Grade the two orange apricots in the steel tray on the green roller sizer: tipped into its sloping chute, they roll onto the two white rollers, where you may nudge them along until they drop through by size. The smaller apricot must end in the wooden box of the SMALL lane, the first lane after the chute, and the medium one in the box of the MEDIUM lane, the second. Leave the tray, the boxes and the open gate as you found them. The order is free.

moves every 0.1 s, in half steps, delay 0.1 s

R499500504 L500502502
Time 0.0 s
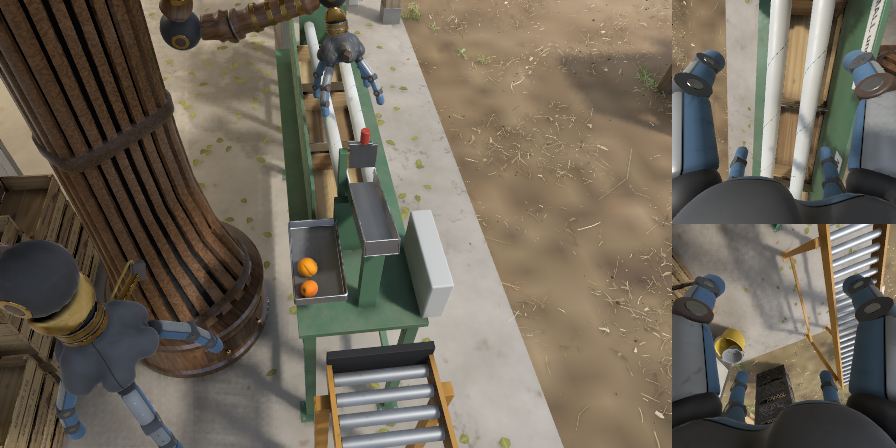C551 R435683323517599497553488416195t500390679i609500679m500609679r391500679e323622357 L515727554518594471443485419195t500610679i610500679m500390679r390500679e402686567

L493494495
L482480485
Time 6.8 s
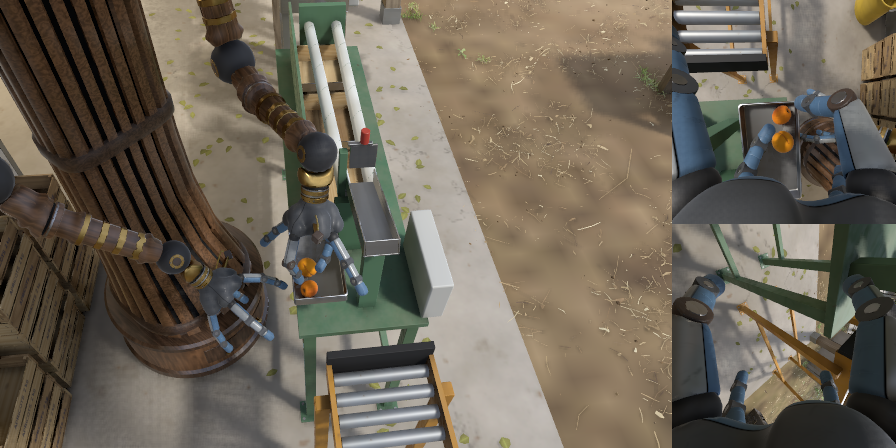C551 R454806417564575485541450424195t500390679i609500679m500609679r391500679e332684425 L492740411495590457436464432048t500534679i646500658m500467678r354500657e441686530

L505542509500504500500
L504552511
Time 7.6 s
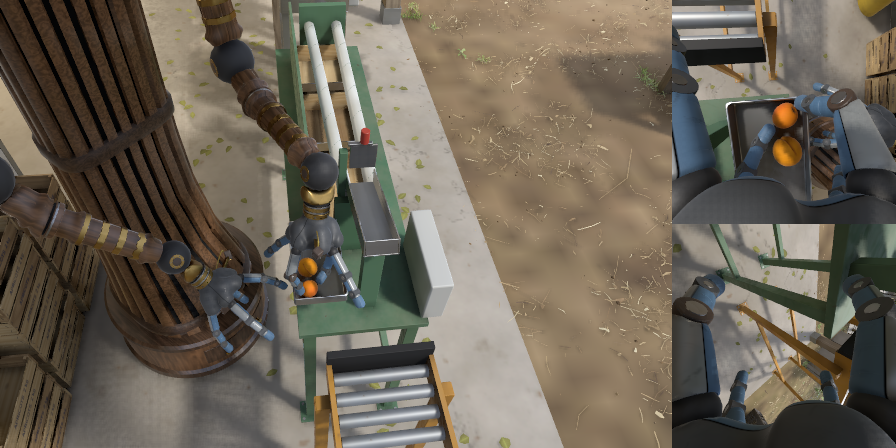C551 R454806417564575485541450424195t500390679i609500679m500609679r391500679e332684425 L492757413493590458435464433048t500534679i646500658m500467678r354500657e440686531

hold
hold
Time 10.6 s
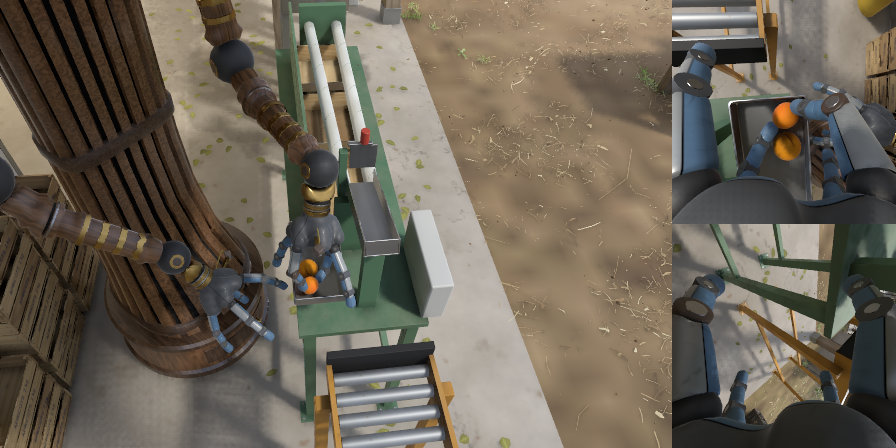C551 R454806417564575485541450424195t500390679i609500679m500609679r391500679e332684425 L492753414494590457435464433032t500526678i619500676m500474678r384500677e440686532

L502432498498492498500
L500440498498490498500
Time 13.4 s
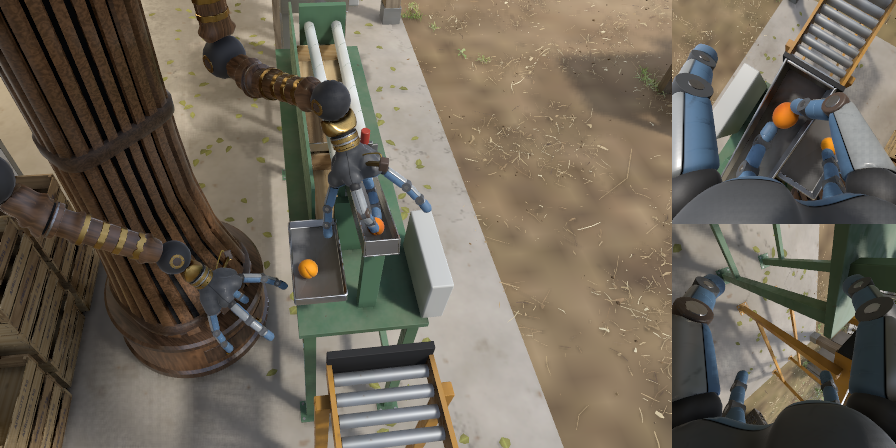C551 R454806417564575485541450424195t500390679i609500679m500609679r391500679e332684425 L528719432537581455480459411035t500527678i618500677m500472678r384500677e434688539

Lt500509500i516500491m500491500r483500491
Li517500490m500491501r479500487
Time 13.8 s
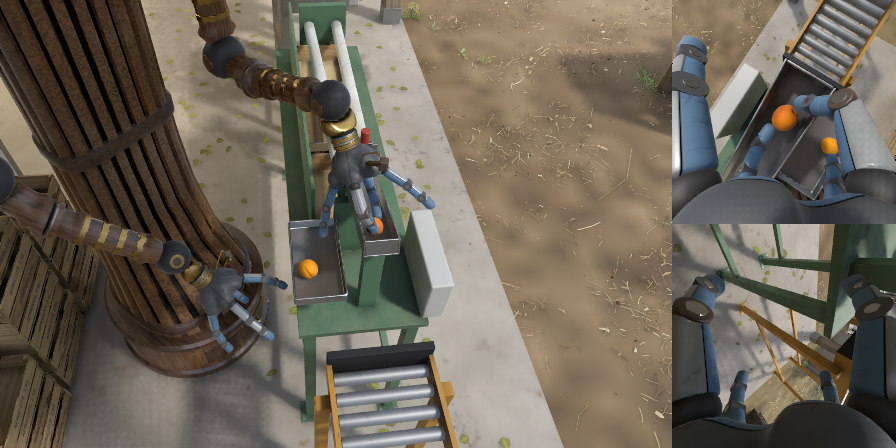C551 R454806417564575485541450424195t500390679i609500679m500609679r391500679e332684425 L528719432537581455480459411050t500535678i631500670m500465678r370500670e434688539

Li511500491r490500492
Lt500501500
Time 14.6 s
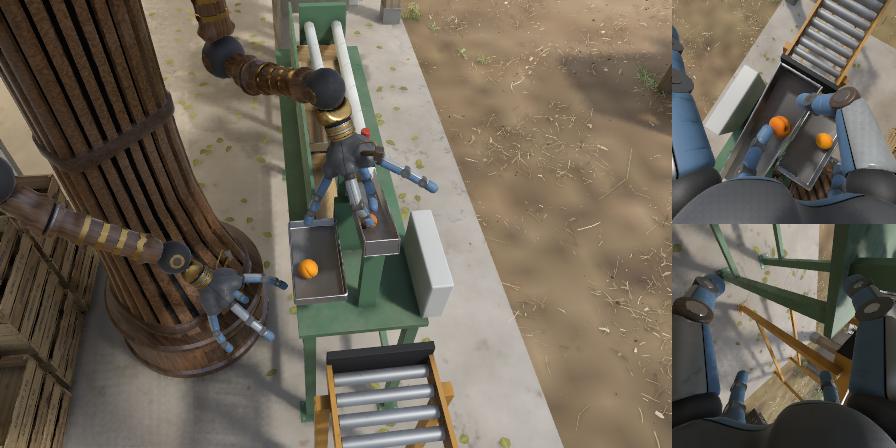C551 R454806417564575485541450424195t500390679i609500679m500609679r391500679e332684425 L523711433536582455479460411055t500537679i646500658m500463679r355500658e433688540

L406514506510524504500
L404536502511528504500
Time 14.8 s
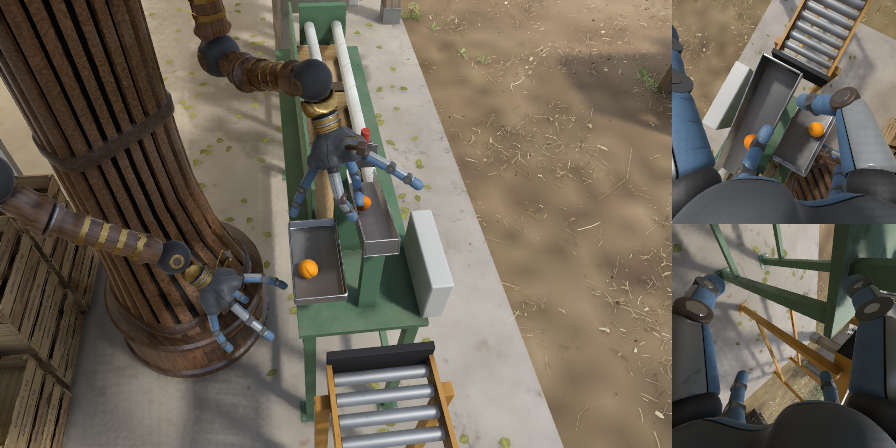C551 R454806417564575485541450424195t500390679i609500679m500609679r391500679e332684425 L513709434532583455473462411055t500537679i646500657m500462679r354500658e430689542

L409548496511530504500
L414554495509528506500
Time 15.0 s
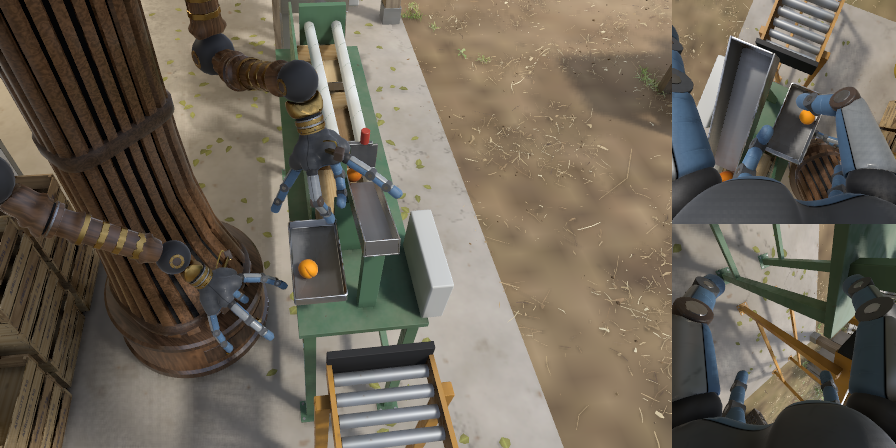C551 R454806417564575485541450424195t500390679i609500679m500609679r391500679e332684425 L502713434527585455464466413056t500537679i646500657m500462679r354500657e426689544

L417560496511528506500
L432568494511530504500
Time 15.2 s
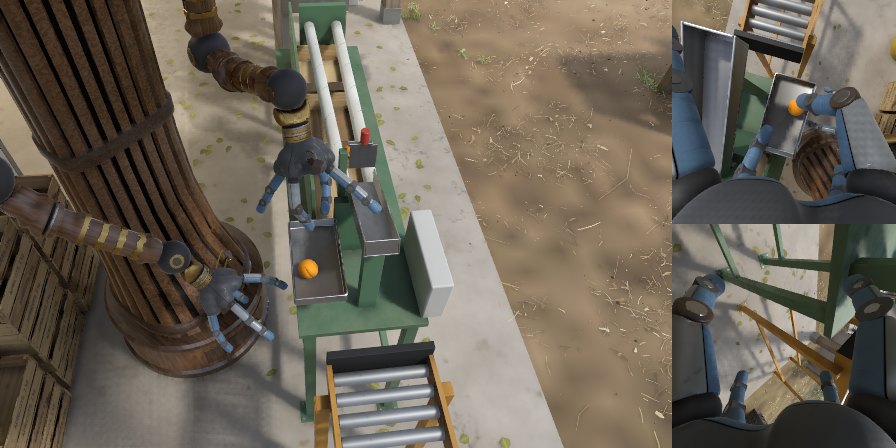C551 R454806417564575485541450424195t500390679i609500679m500609679r391500679e332684425 L493719433520587456456468416056t500537679i646500657m500462679r354500657e423689547

L454576496511530504500
L494576501509526506500
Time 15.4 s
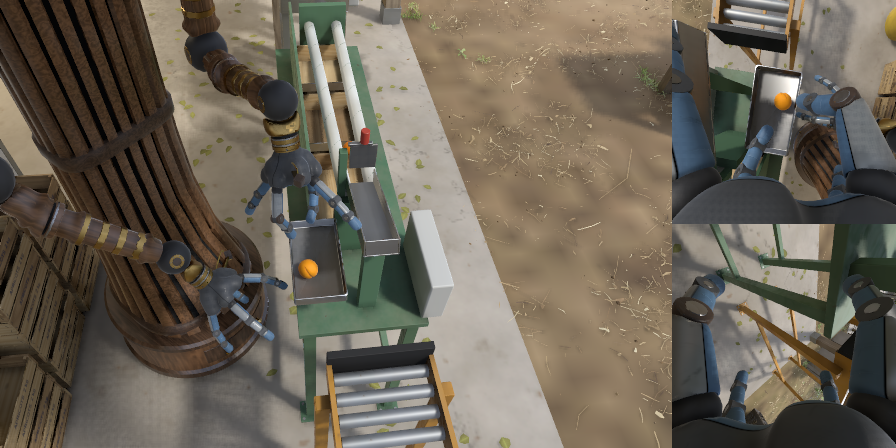C551 R454806417564575485541450424195t500390679i609500679m500609679r391500679e332684425 L485726432514590458446472421056t500538679i646500657m500462679r354500657e421689548

L526572502507522505500
L529562499504512503500
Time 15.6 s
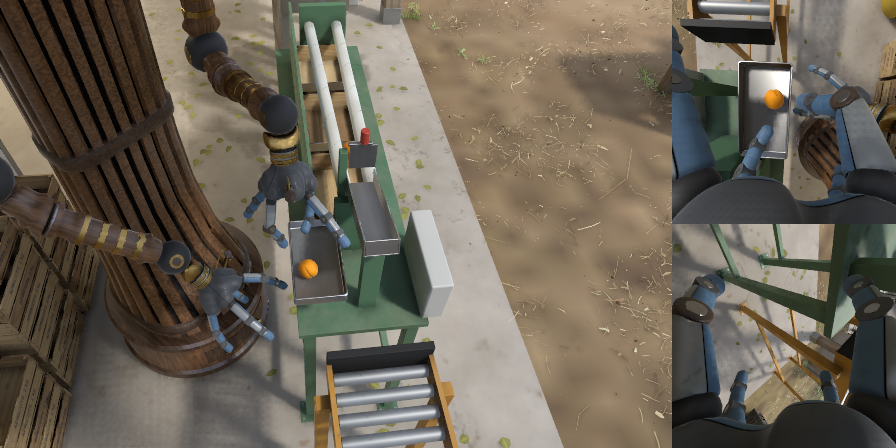C551 R454806417564575485541450424195t500390679i609500679m500609679r391500679e332684425 L483735432509592461439474425056t500538679i646500657m500462679r354500657e422689547

L515546495
L502526498500500500500
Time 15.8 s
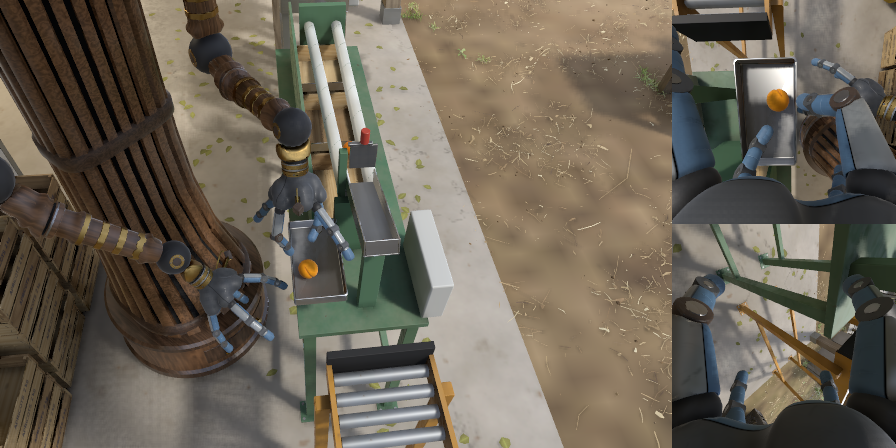C551 R454806417564575485541450424195t500390679i609500679m500609679r391500679e332684425 L486742431505592462435474428056t500538679i646500657m500462679r354500657e425689545

hold
hold
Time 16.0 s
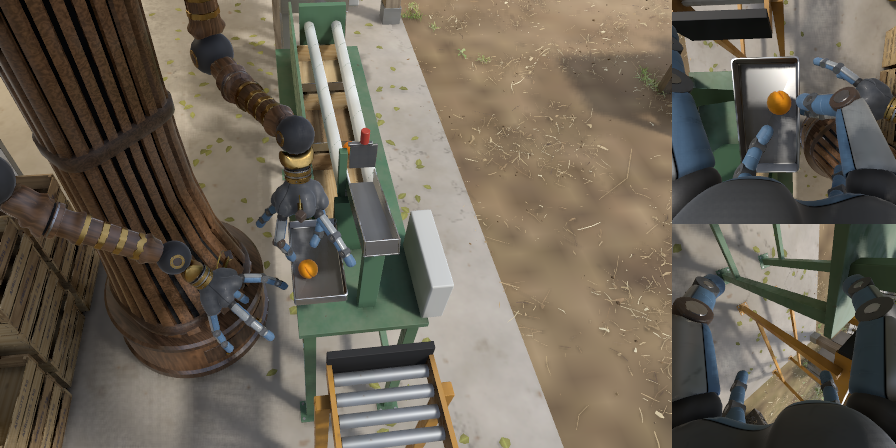C551 R454806417564575485541450424195t500390679i609500679m500609679r391500679e332684425 L487745431505592462435474429056t500538679i646500657m500462679r354500657e425689544

hold
R510502502 L509522495498498500500
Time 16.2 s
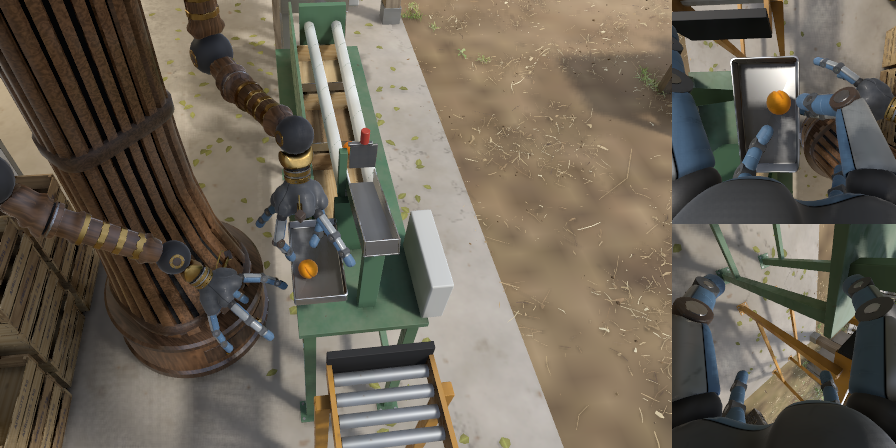C551 R454806417564575485541450424195t500390679i609500679m500609679r391500679e332684425 L487745431505592462435474429056t500538679i646500657m500462679r354500657e425689544

R520504501 L518542489
R524506500 L516542489498498500500
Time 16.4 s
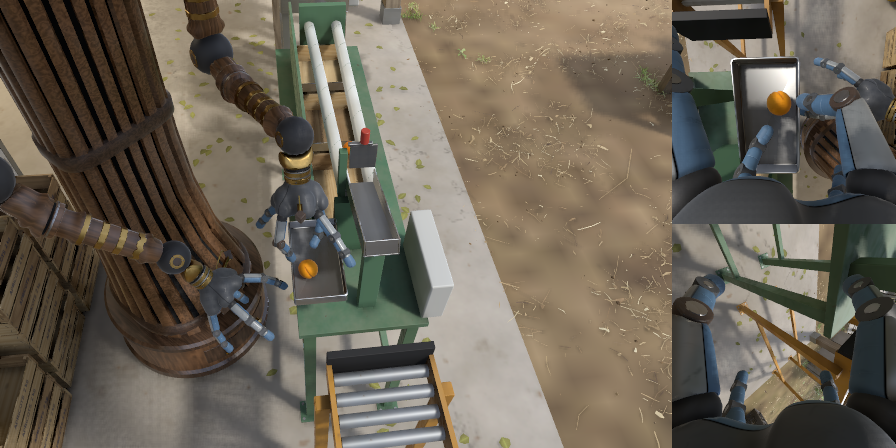C551 R455806417564575485541450424195t500390679i609500679m500609679r391500679e333684425 L487747430505592462435474428056t500538679i646500657m500462679r354500657e426689544

R524506500 L510534490
R522504500 L503530492
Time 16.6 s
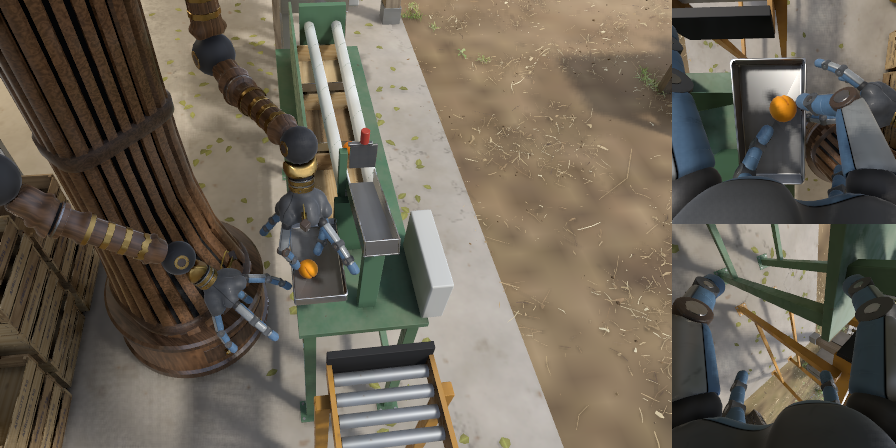C551 R458807417564575485541450424195t500390679i609500679m500609679r391500679e336684426 L489752429506592461436474428056t500538679i646500657m500462679r354500657e427689543

R520502501 L501524496
R512502502 L500514498
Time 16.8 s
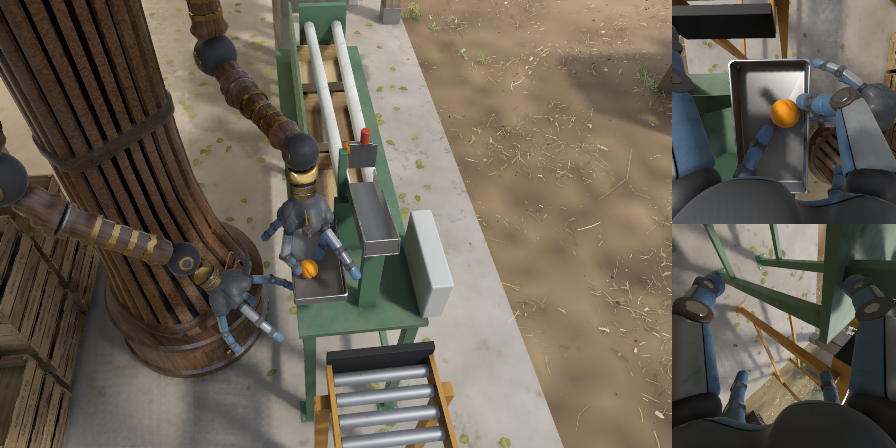C551 R460807417564575485541450424195t500390679i609500679m500609679r391500679e338685426 L490755428506592461436474428056t500538679i646500657m500462679r354500657e428689542

R502502500
hold
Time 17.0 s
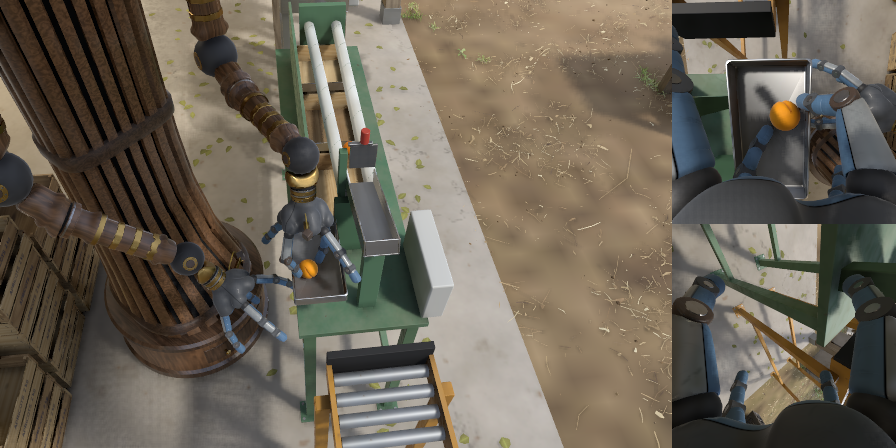C551 R462807417564575485541450424195t500390679i609500679m500609679r391500679e340685427 L490757427506592461436474428056t500538679i646500657m500462679r354500657e428689541

Lt500497500m500503500
Lt500495500m500505500
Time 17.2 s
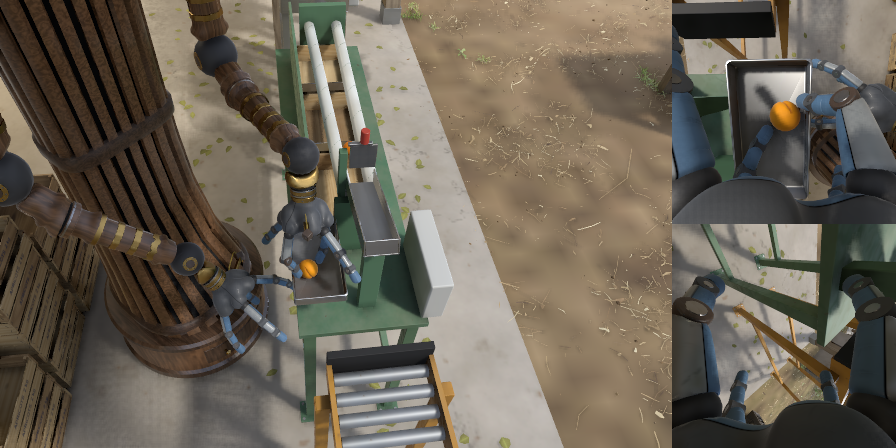C551 R462807417564575485541450424195t500390679i609500679m500609679r391500679e340685427 L490757427506592461436474428056t500537679i646500657m500462679r354500657e428689541

Lt500495500m500505500
Lt500495500m500505500
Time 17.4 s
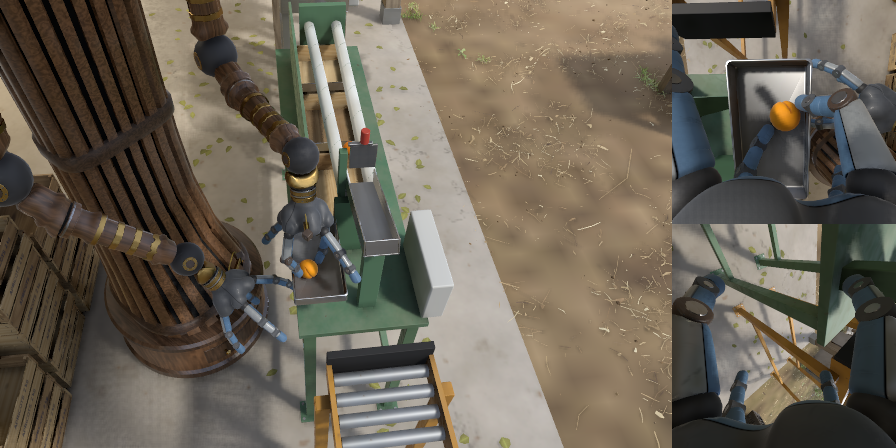C551 R462807417564575485541450424195t500390679i609500679m500609679r391500679e340685427 L490757427506592461436474428049t500534679i646500657m500465679r354500657e428689541

Lt500495500m500505500
L498502502t500499499m500501499
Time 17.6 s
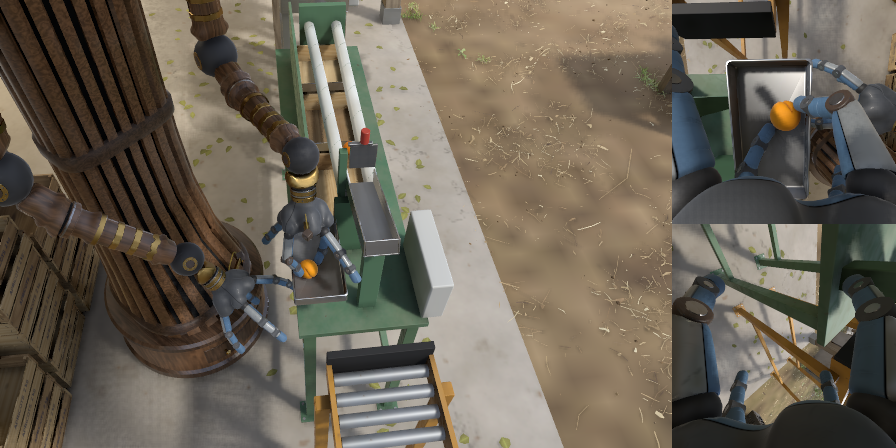C551 R462807417564575485541450424195t500390679i609500679m500609679r391500679e340685427 L490757427506592461436474428045t500532679i646500657m500467679r354500657e428689541

Lt500497498i498500502m500506497r502500502
Lt500494497i493500506m500510495r507500506
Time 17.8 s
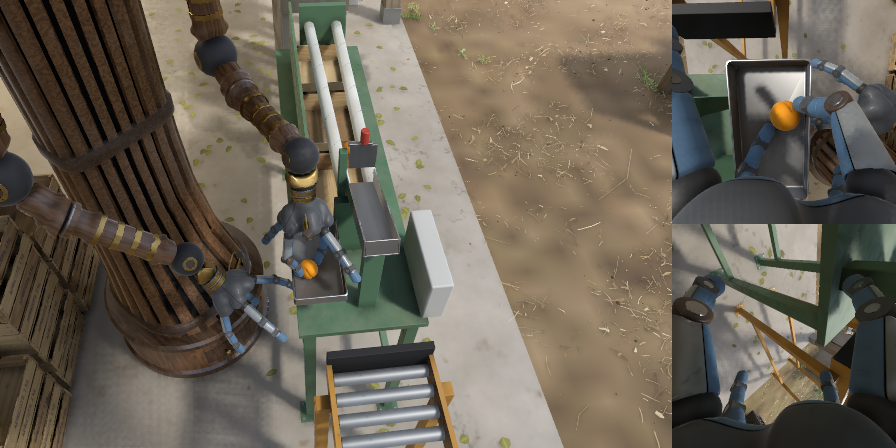C551 R462807417564575485541450424195t500390679i609500679m500609679r391500679e340685427 L490757427506592461436474428045t500531679i646500657m500467679r354500657e428689541

Lt500493497i492500506m500511496r508500506
L500500502i492500506r508500506
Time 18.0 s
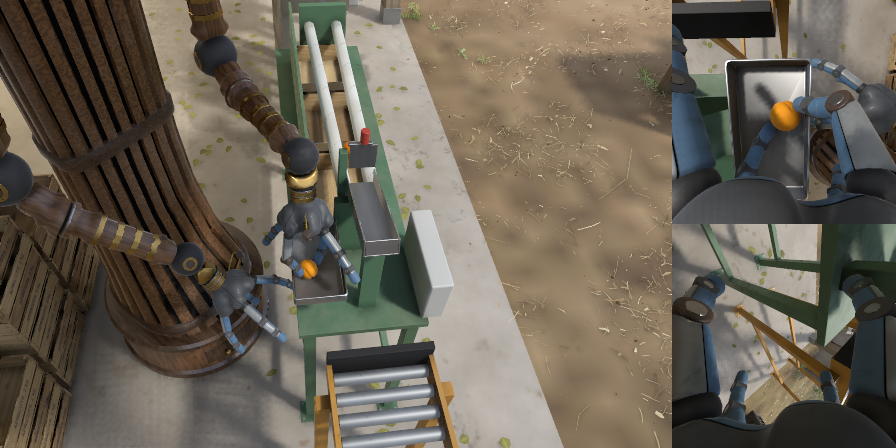C551 R462807417564575485541450424195t500390679i609500679m500609679r391500679e340685427 L490757427506592461436474428042t500531679i642500661m500469678r358500661e428689541

Li492500506r508500506
Lt500493497i492500505r508500505
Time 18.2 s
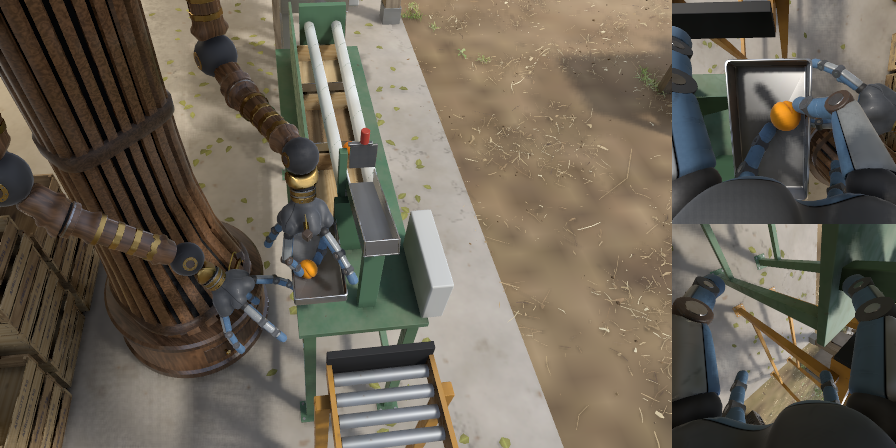C551 R462807417564575485541450424195t500390679i609500679m500609679r391500679e340685427 L490757427506592461436474428042t500531678i637500664m500469678r363500664e428689541

Li492500505r508500505
L500500502i492500505r508500505
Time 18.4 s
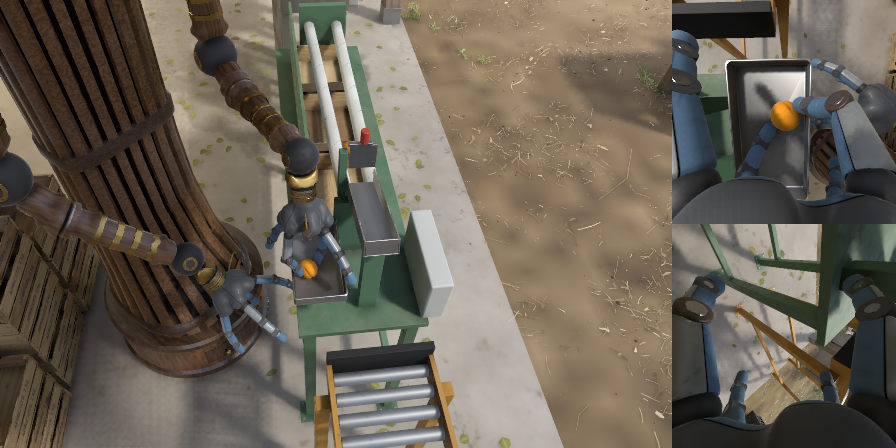C551 R462807417564575485541450424195t500390679i609500679m500609679r391500679e340685427 L490757427506592461436474428041t500530678i632500668m500470678r368500668e428689541

R504502503 L502496502i492500505r508500505
R507500505 L505494505i492500505r508500505
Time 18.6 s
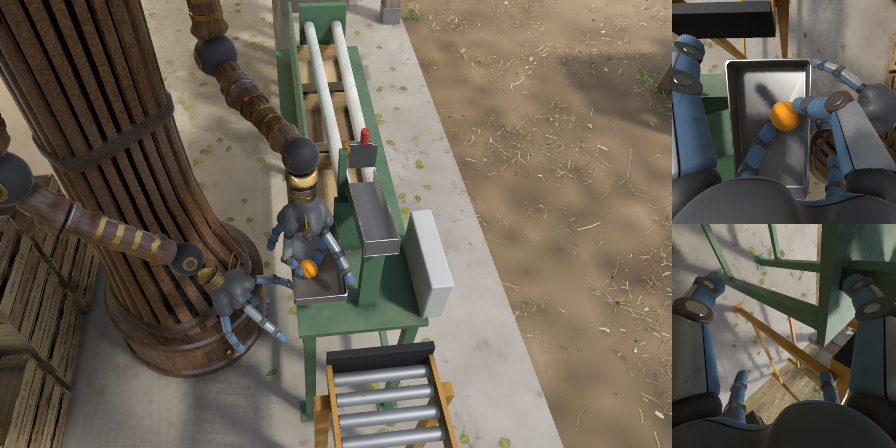C551 R462807417564575485541450424195t500390679i609500679m500609679r391500679e340685427 L490757427506592461436474428041t500530678i628500671m500470678r373500671e428689541

R509500506 L507496507i491500504r509500504
R510500504 L508498510i492500504r508500504
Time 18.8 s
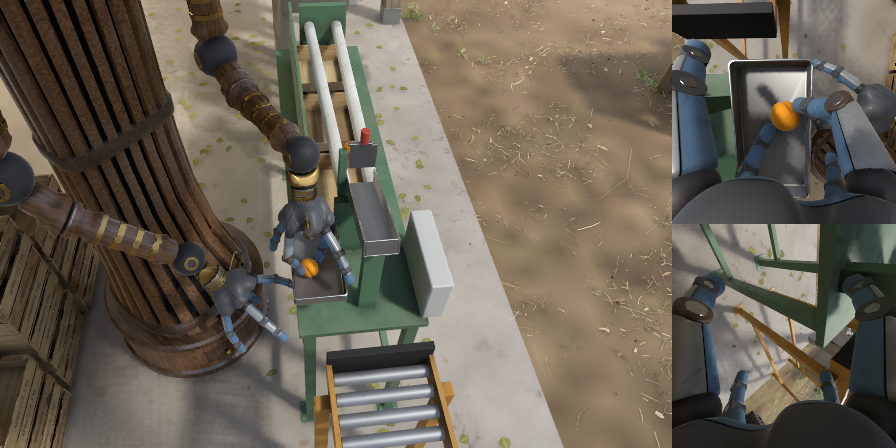C551 R463807418564575485541450424195t500390679i609500679m500609679r391500679e340685427 L491756428506592461436474428041t500530678i623500674m500470678r377500674e428689541

R510502504 L510498510
R512502502 L511498508
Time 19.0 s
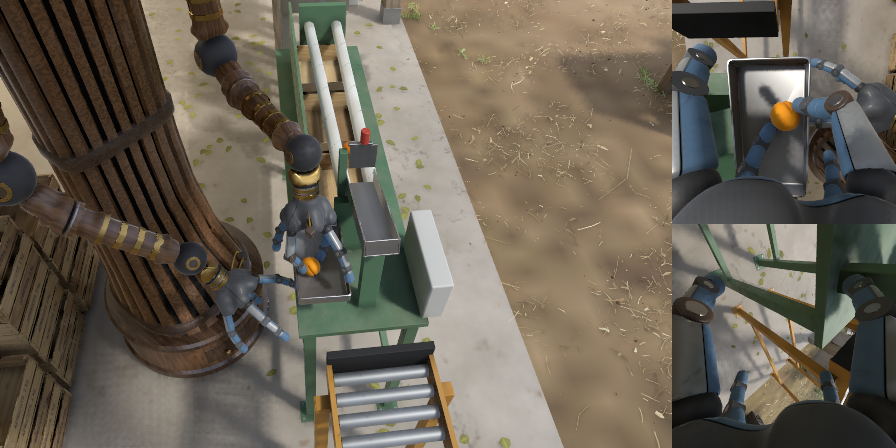C551 R464807418564575485541450424195t500390679i609500679m500609679r391500679e341685428 L492756428506592461436474428040t500530678i617500676m500470678r383500676e428689542

R513500498 L509498508
R513500496 L509500508
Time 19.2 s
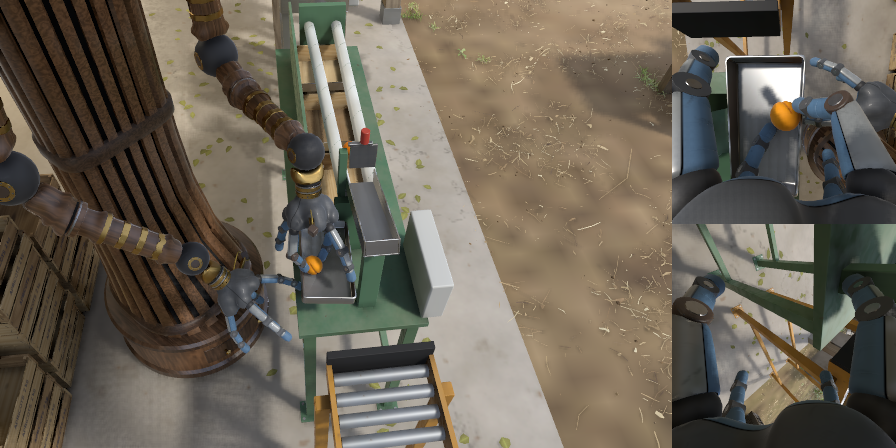C551 R466807418564575485541450424195t500390679i609499679m500609679r391500679e342685428 L493756429506592461436474428040t500530678i616500677m500470678r384500677e429689542

R513502496 L511500508
R513502498 L511498508
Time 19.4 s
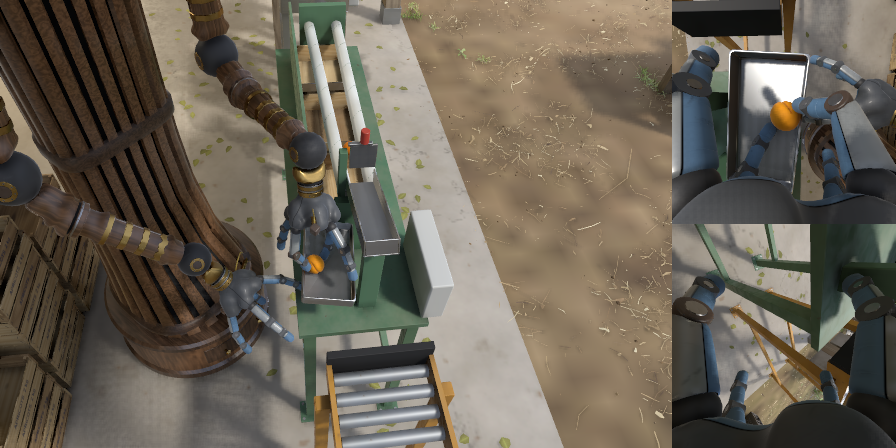C551 R467807417564575485541450424195t500390679i609499679m500609679r391500679e344685428 L495756430506592461436474428040t500530678i616500677m500470678r384500677e429689542

R513502496i501502500 L508498510
R511500496 L509496508
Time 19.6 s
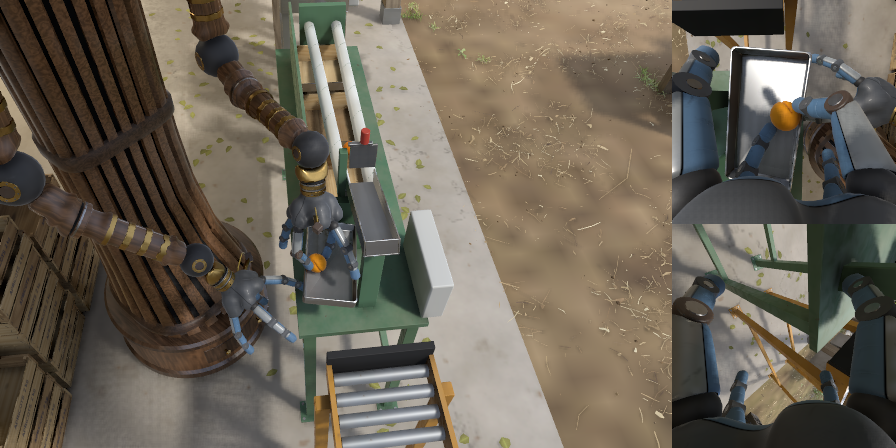C551 R468807417564575485541450424195t500390679i609499679m500609679r391500679e345685428 L496755431506592461436474428040t500530678i616500677m500470678r384500677e429689542

R506500499 L506492501
L501486494
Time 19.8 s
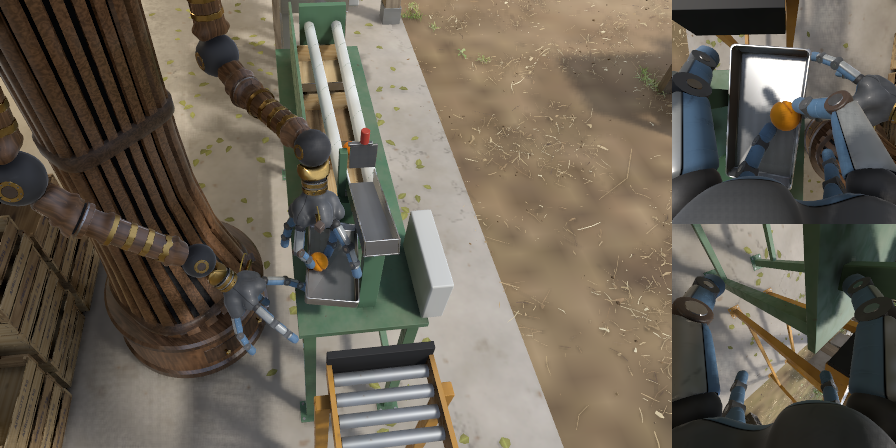C551 R470807416564575485541450424195t500390679i610500679m500609679r391500679e347685428 L497755431506592461436474428040t500530678i616500677m500470678r384500677e429689542

L497484491
R498502502 L496482489
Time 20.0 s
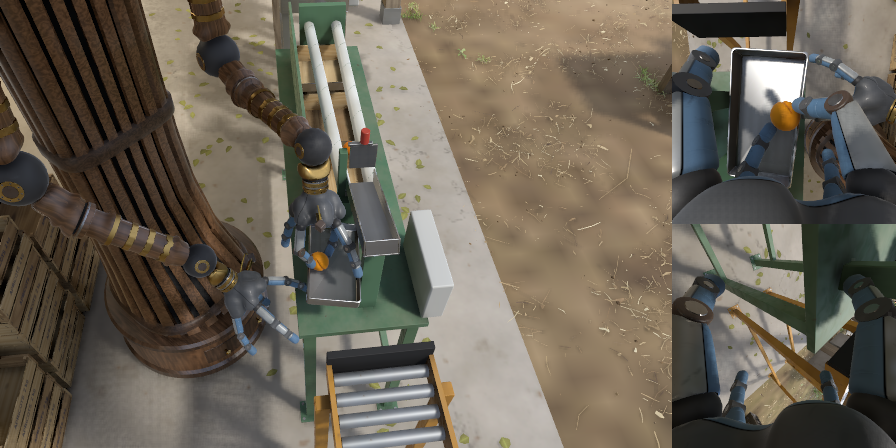C551 R470807416564575485541450424195t500390679i610501679m500609679r391500679e347685428 L497753430506592461436474428040t500530678i616500677m500470678r384500677e430689541

Ri500499500 L489478482
L482474473
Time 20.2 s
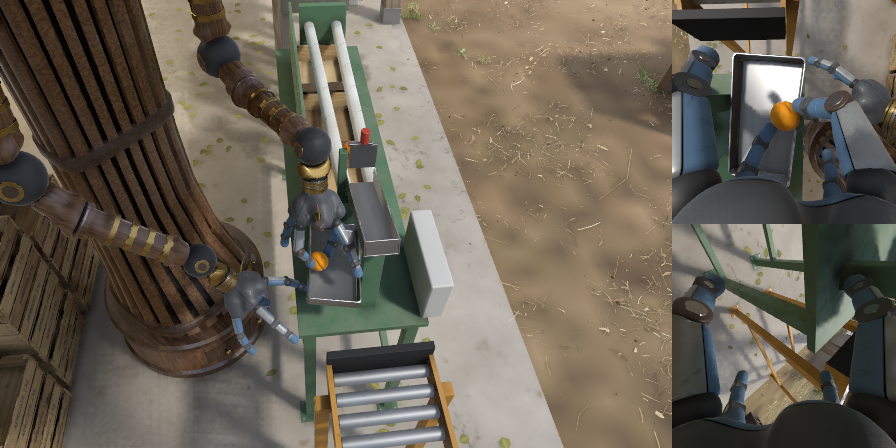C551 R470807416564575485541450424195t500390679i610501679m500609679r391500679e347686428 L497751428506592461436474428040t500530678i616500677m500470678r384500677e430688540

L470468460500498500500
L460460448498496500500
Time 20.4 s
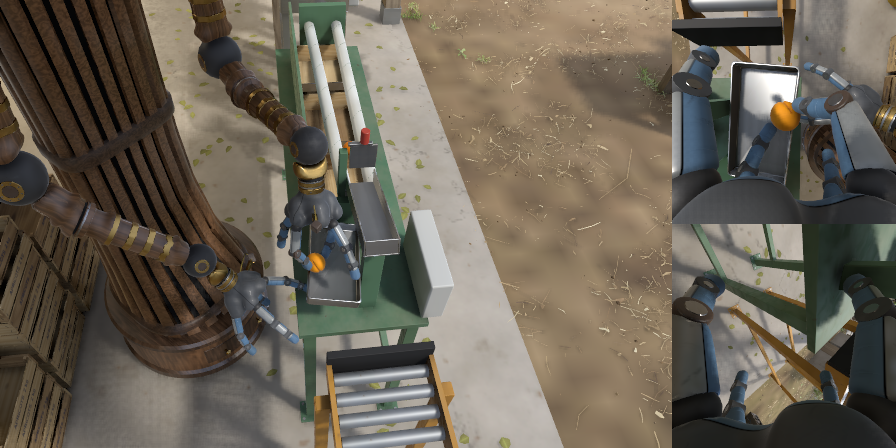C551 R470807416564575485541450424195t500390679i610500679m500609679r391500679e347686428 L494748425506592461436474428040t500530678i616500677m500470678r384500677e431688539

L455456443496494499500
L455456445496492499500
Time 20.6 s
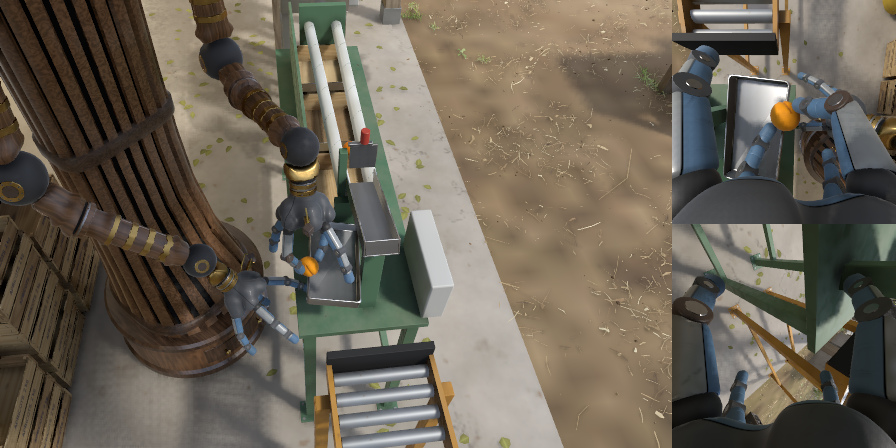C551 R470807416564575485541450424195t500390679i610500679m500609679r391500679e347686428 L490743418507592460437473427040t500530678i616500677m500470678r384500677e432688537

L467460458496492497500
L478466472496494497500
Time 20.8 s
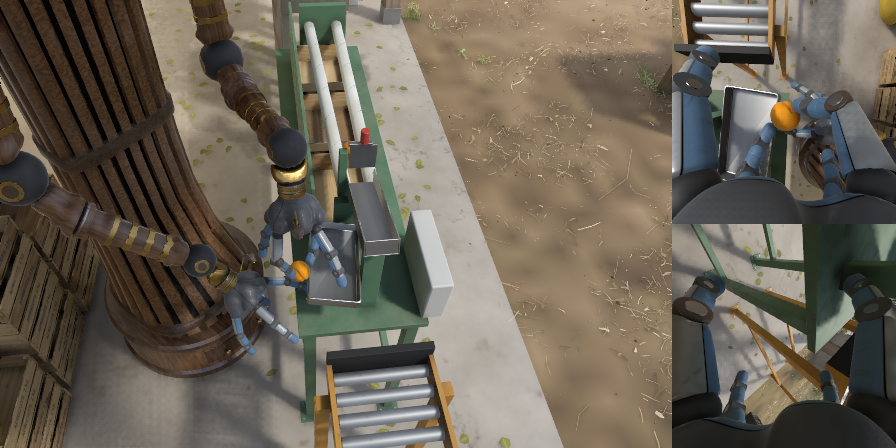C551 R470807416564575485541450424195t500390679i610500679m500609679r391500679e347686428 L485738412509591460440473425040t500530678i616500677m500470678r384500677e433687535

L490482488498496500500
hold
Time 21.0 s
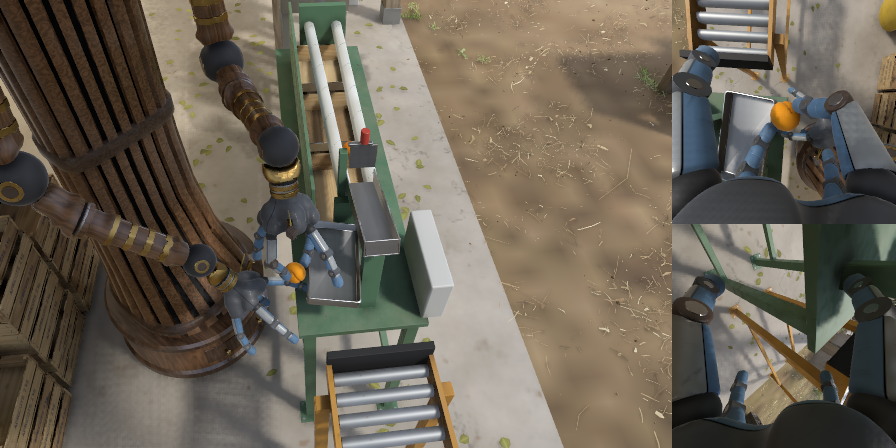C551 R470807416564575485541450424195t500390679i610500679m500609679r391500679e347686428 L483734410511591459441473424040t500530678i616500677m500470678r384500677e433687533

hold
hold
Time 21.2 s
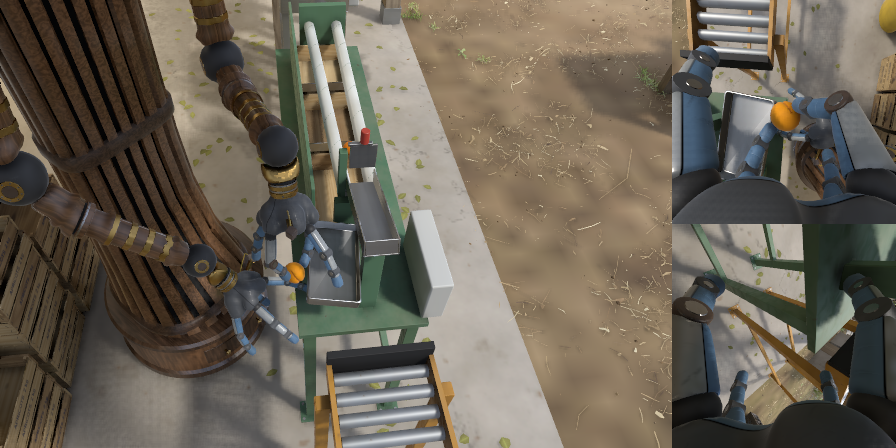C551 R470807416564575485541450424195t500390679i610500679m500609679r391500679e347686428 L483734410511591459442472424040t500530678i616500677m500470678r384500677e434687533

hold
L510476504498494500500
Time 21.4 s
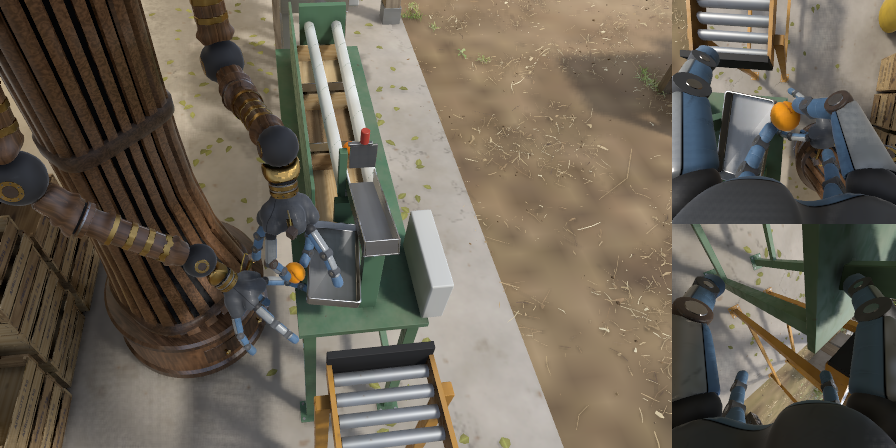C551 R470807416564575485541450424195t500390679i610500679m500609679r391500679e347686428 L483734410510591459442472424040t500530678i616500677m500470678r384500677e434687533

L523450508494486497500
L543440524492484497500
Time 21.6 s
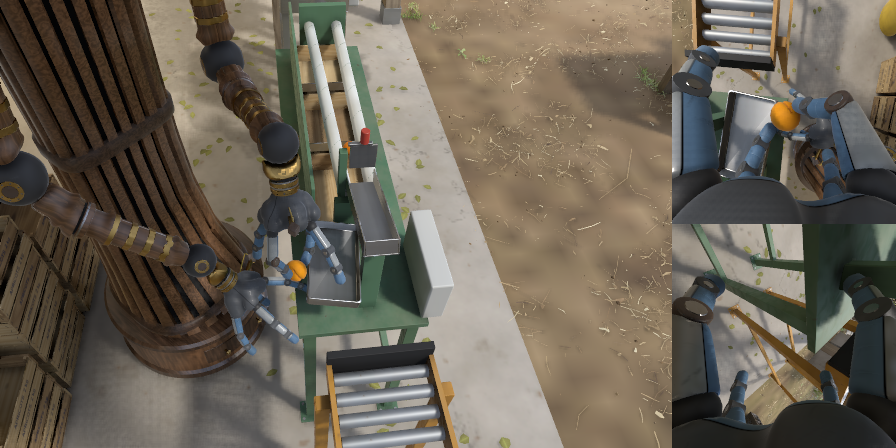C551 R470807416564575485541450424195t500390679i610500679m500609679r391500679e347686428 L485731410512590458444472422040t500530678i616500677m500470678r384500677e434687533

L560440539494482497500
L567438544492480497500
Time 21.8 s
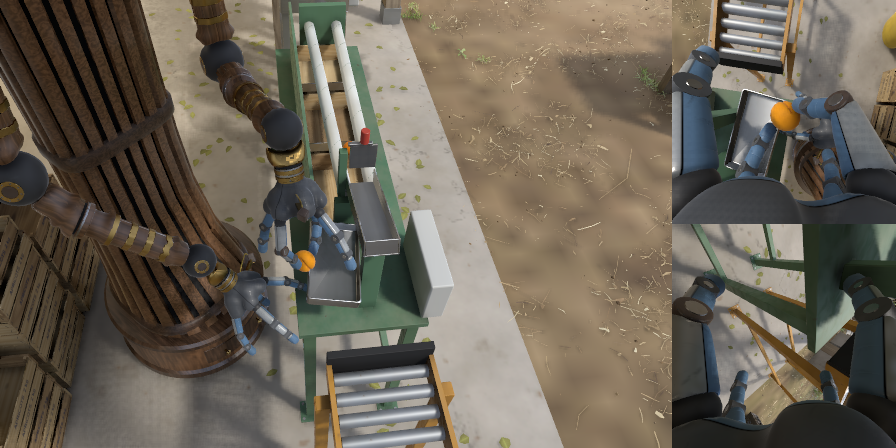C551 R470807416564575485541450424195t500390679i610500679m500609679r391500679e347686428 L491724413516589457449470419040t500530678i616500677m500470678r384500677e434687534

L567436544492478497500
L567438546492478497500
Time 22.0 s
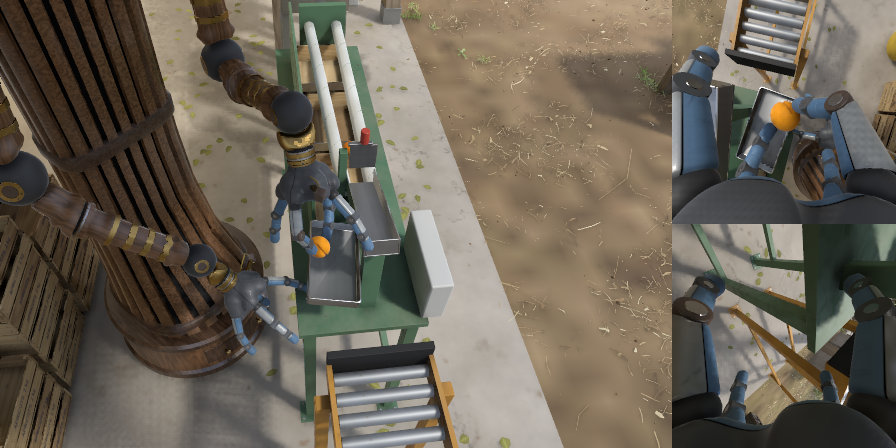C551 R470807416564575485541450424195t500390679i610500679m500609679r391500679e347686428 L499717418521587456455468416040t500530678i616500677m500470678r384500677e434687535

L569440545493478495500
L575452546493478495500
